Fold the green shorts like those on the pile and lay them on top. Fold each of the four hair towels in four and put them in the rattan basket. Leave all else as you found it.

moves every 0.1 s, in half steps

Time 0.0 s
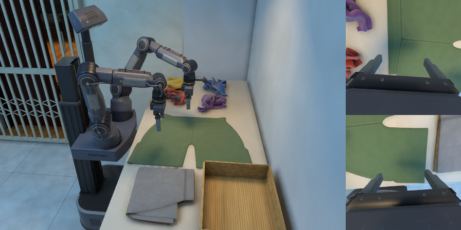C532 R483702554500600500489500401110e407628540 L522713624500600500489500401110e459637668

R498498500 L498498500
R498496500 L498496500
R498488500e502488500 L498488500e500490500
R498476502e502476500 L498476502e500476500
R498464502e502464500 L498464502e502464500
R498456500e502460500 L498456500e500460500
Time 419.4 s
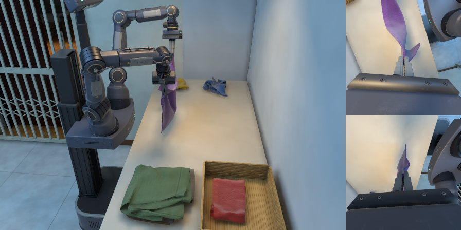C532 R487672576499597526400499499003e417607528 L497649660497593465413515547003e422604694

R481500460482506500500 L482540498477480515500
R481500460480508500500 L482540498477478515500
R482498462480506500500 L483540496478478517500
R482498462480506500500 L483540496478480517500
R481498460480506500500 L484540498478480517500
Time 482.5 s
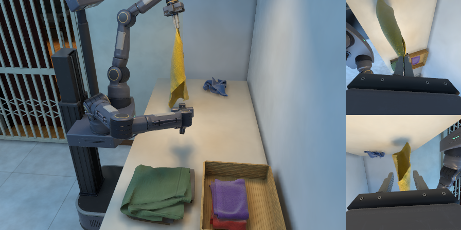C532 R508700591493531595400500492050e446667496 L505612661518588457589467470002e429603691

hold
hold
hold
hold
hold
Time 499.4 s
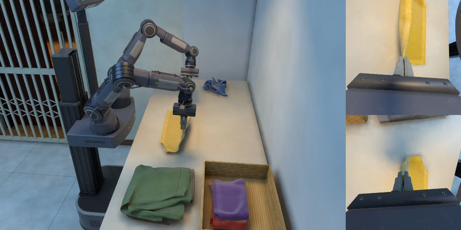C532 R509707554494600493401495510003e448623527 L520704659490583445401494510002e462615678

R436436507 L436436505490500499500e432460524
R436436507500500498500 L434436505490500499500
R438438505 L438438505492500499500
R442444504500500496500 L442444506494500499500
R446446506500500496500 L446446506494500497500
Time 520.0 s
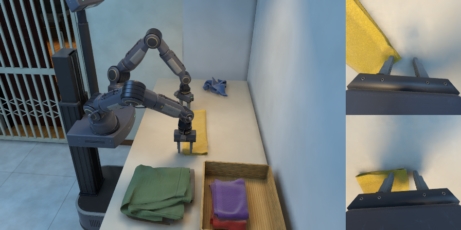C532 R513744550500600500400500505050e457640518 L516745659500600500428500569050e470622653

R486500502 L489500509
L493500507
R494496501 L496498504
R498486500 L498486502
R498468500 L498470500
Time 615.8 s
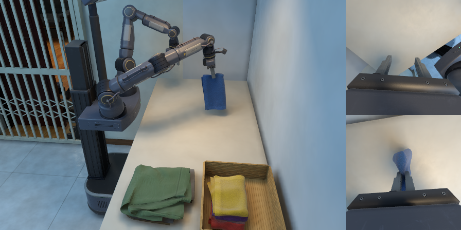C532 R561681650524597506490509401009e480642607 L500691720500600500423500436060e428607742

R557498504507500489500
R547498503505502489500
R541498504505502491500
R526498501505500493500 L498498498
R508500501
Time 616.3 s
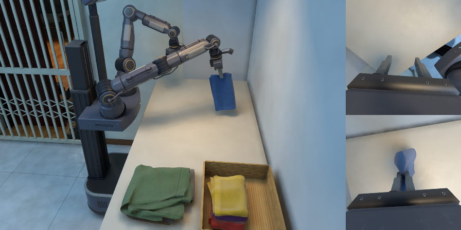C532 R572682652530595510491513401009e483651623 L500692721500600499423499436060e428607742

hold
hold
hold
hold
hold
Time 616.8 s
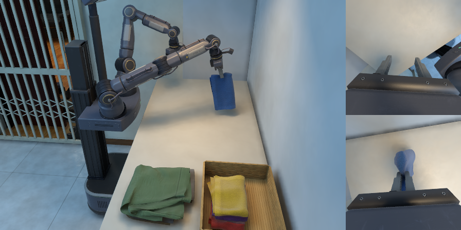C532 R572682651530595510491514401009e483651623 L500691720500600499423500436060e429607742

R496498496
hold
hold
hold
hold
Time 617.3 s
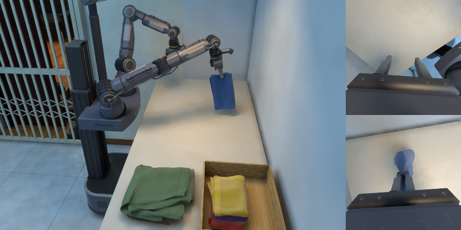C532 R572681651530595510490514401009e483651622 L500692720500600499423500436060e429607742

hold
hold
hold
B500497500
B500490500
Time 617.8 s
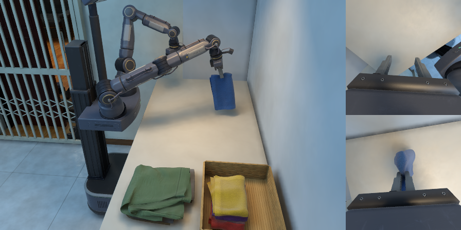C532 R572682651530595510490514401009e483651621 L500692720500600499423499436060e428607741

B500480500
B500471500
B500462500
B500455500
B500448500
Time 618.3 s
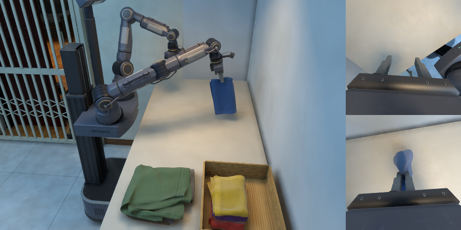C532 R570681633530595510490514401009e482651605 L498692702500600499423499436060e427607726

B500441500
B500436500
B500432500
B500430500
B500428500
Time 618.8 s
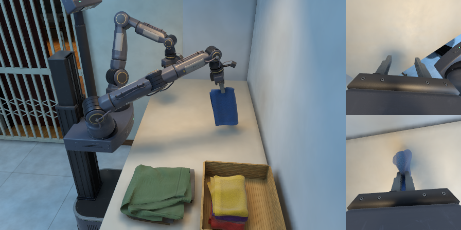C532 R566681598530595510490514401009e478651572 L494691667500600500423500436060e423607692

B500427500
B500426500
B500428500
B500430500
B500434500
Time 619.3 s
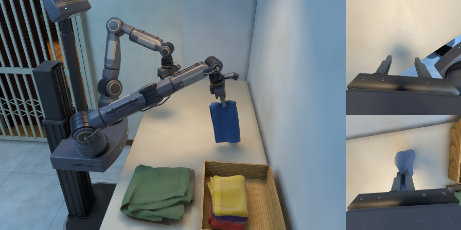C532 R562682561530595510490514401009e474651536 L490691631500600499423500436060e419607655

B500438501
B500445500
B500451500
B500459500
B500466500
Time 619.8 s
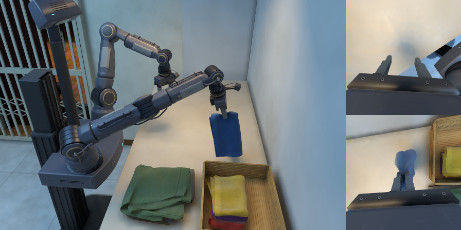C532 R560682535530595511491514401009e471651508 L487691605500600500423500436060e416607628

B500476500
B500485500
B500494500
hold
hold
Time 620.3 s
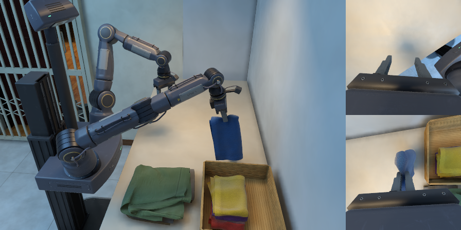C532 R559682530530595510491514401009e471651501 L487692600500600500423500436060e416607621

hold
hold
hold
hold
hold
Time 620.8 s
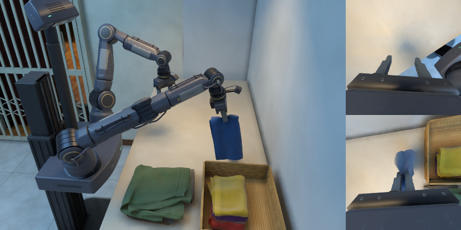C532 R559682530530595510491514401009e471651501 L487691600500600499423500436060e416607621

hold
hold
hold
hold
hold
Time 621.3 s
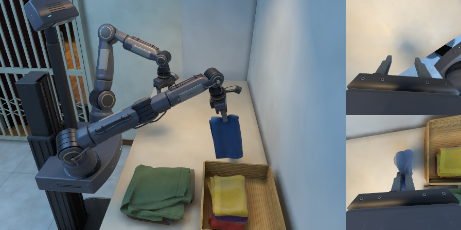C532 R559682530530595510491514401009e471651501 L487691600500600499423500436060e416607621

hold
hold
hold
hold
hold
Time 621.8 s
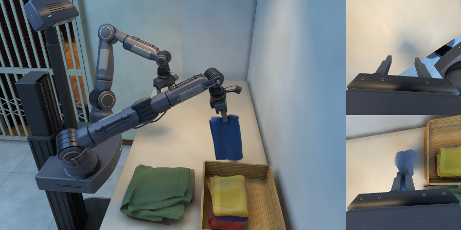C532 R559682530530595510491514401009e471651501 L487692600500600499423500436060e416607621

hold
hold
hold
hold
hold
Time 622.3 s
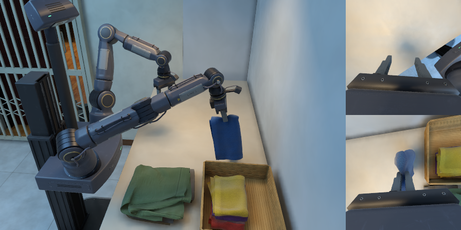C532 R559682530530595510491514401009e471651501 L487691600500600499423500436060e416607621

hold
hold
hold
hold
hold
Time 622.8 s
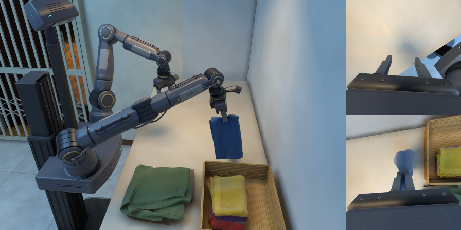C532 R559682530530595510491514401009e471651501 L487691600500600499423500436060e416607621

hold
hold
hold
hold
hold
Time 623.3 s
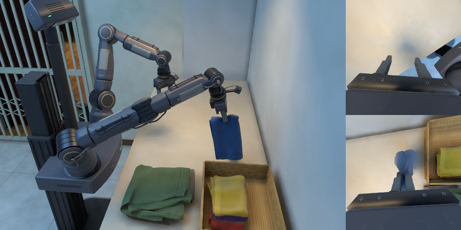C532 R559682530530595510491514401009e471651501 L487691600500600499423500436060e416607621

hold
hold
hold
hold
hold
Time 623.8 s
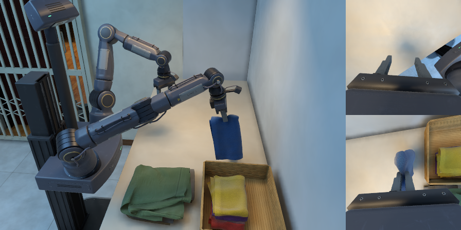C532 R559682530530595510491514401009e471651501 L487691600500600499423500436060e416607621

hold
hold
hold
hold
hold
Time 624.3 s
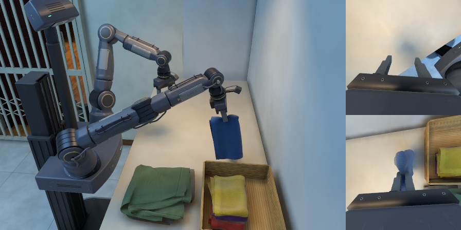C532 R559682530530595510491514401009e471651501 L487691600500600499423500436060e416607621

R499516492512500501500
R503532488524500501500
R504540481530498501500
R500538484532498500500
R497528470530498501500
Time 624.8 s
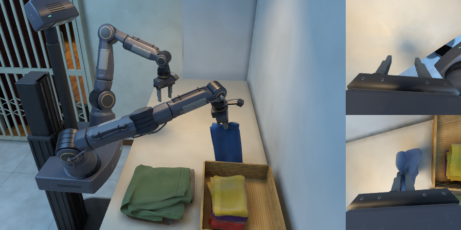C532 R560690527529591530491534406008e472650481 L487692600500600499423499436060e416607621

R497520452528500501500
R496516444524500499500
R494516444524498499500
R492510449520498500500
R493508451514498500500
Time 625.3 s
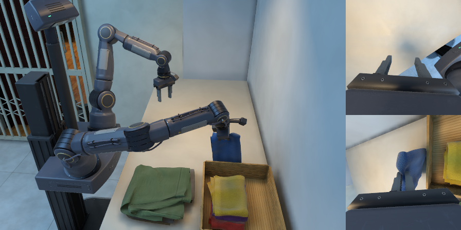C532 R559694514529583548492552415008e469654460 L487691599500600500423500436060e416607621

R493506454510498501500
R495508450510500501500e492522461
R493506453510500501500e492522463
R492508449510498501500
R493508451510498499500
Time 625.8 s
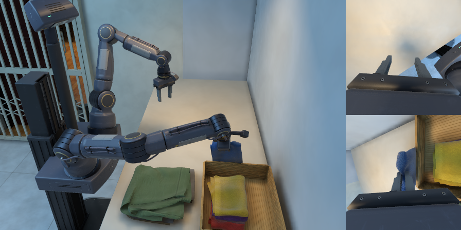C532 R558697501528579555492559420008e466658450 L487691599500600500423500436060e416607621

R494514446508500499500
R492514445506500501500
R492514443506498501500
R492514443508498501500
R494516444
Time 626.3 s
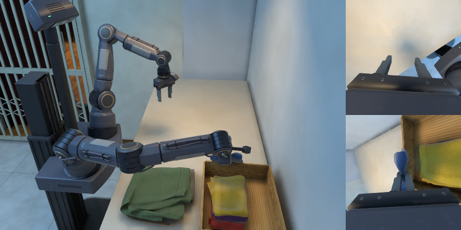C532 R557701487527575560493564423008e463663442 L487691599500600500423500436060e416607621

R494516446504500500500
R492516447
R492516449
R492516449
R492518449e499522488
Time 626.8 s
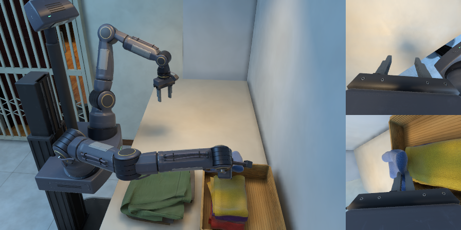C532 R555705473527575561493564424008e461666437 L487691599500600500423500436060e416607621

R492518449
R494522444492500501500
R494522442484498504500
R492524443480498504500
R492526443480498504500
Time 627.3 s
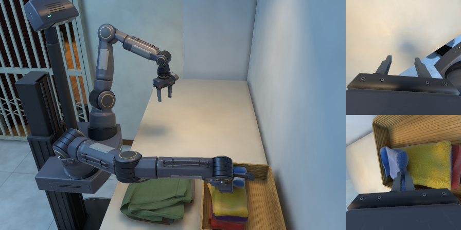C532 R554712458525581553492556418008e461668436 L487691599500600500423500436060e416607621

R492524445478500504500
R492522449476500505500
R492522449474500503500
R493522451474498505500
R494526462472498505500
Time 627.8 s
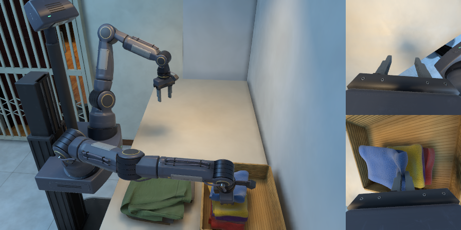C532 R553718445521591535491538408008e463668439 L487691599500600500423500436060e416607621

R497528476473498507500
R496530480471500507500
R496528484471500507500
R497516488480500504500
hold
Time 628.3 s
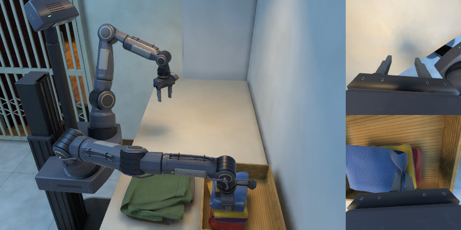C532 R552725441516597516490518402008e465667443 L487691599500600500423500436060e416607621

hold
hold
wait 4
R496500498500498500513
hold
R498500498
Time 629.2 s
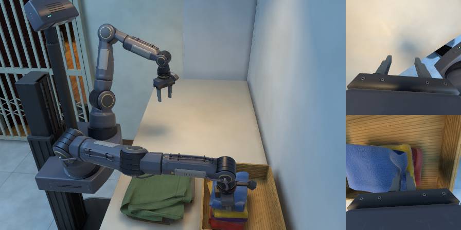C532 R552725441515597517491518402019e465668443 L487691599500600500423500436060e416607621

hold
R498498500498500500509
R498500496
R497500492500500498508
R497500490
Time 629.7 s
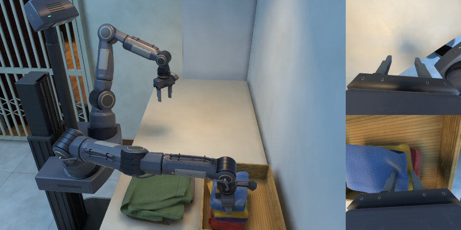C532 R552725440516598516491517402038e466668443 L487691599500600500423500436060e416607621

R495500489500500500509
R495500490
R497500490500500500505
R497500490
R497502492
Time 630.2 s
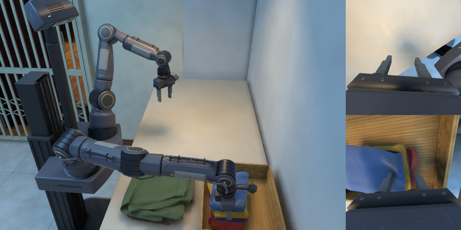C532 R552725437516597516491518402052e466669443 L487691599500600500423500436060e416607621

R497500490
R497500492
hold
R496492500
R496476500
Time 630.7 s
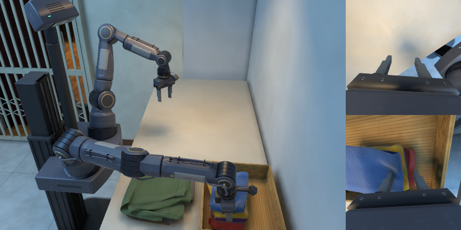C532 R552726436516597516491518402052e466669443 L487691599500600500423500436060e416607621

R498456502
R499438506
R495426511
R490418517
R485428526498502498504
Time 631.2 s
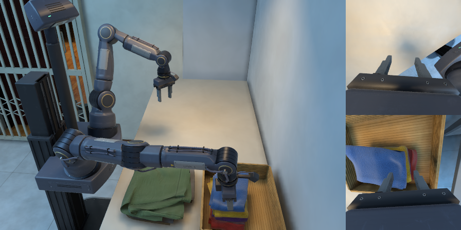C532 R551710437516597516491517402052e466662447 L487691599500600500423500436060e416607621

R482448540496500496500e468454469
R477466549494500497509
R474468557491500495500
R471464566487502495508
R468458572487502495500
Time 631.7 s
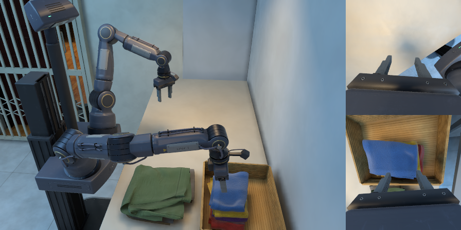C532 R546699450519598508490510401066e457649440 L487691599500600500423500436060e416607621

R470458576487500495504
R470458574489500493500e479456510
R468458576489500493500e481458514
R476468555491500495500
R487484526
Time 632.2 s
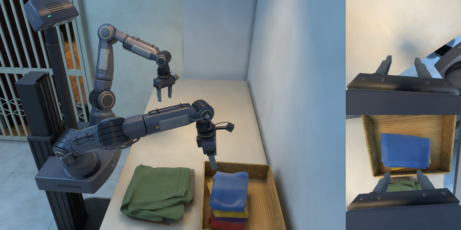C532 R539689469524597498490501400070e451636443 L487691599500600500423500436060e416607621

hold
hold
R502500504498500500500
R515512523490500501500
R529528543480500500496
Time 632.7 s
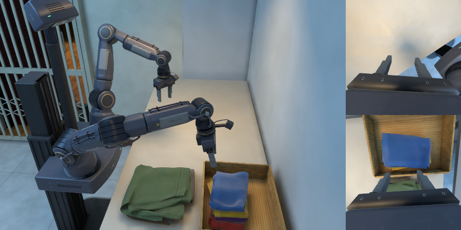C532 R540690471524597495490498401070e453637446 L487691599500600500423500436060e416607621

R536536554474498501500
R536534554472500501494
R536534554472500499500
R536536554472500499500
R538534554472498499500
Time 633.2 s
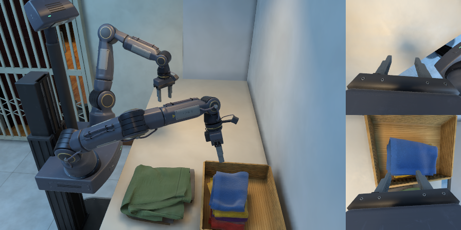C532 R550700485523593472491474404064e466643466 L487691599500600500423500436060e416607621

R538532554474498501496
R538534554472500501500
R534532551474500499500
R520520534484500498500
R505506511494500499500
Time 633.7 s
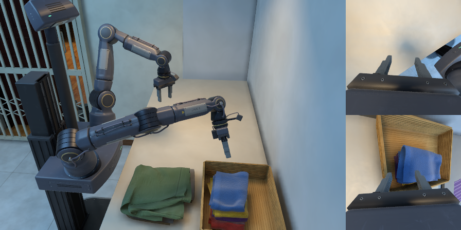C532 R559708498523585453491454412060e474657492 L487692600500600499423500436060e416607621

hold
R498498496
hold
R498500496500500500504
R497510488502500500500
